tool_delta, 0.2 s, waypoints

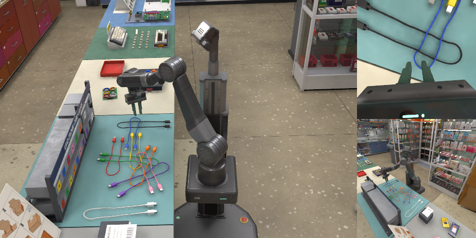R -268 1179 1893, 5 99 -10, -89 0 -45, 23. Base. Camera 1228, -2 54 84, 100 3 0

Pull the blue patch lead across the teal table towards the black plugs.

R501498508500499501500 B500500500
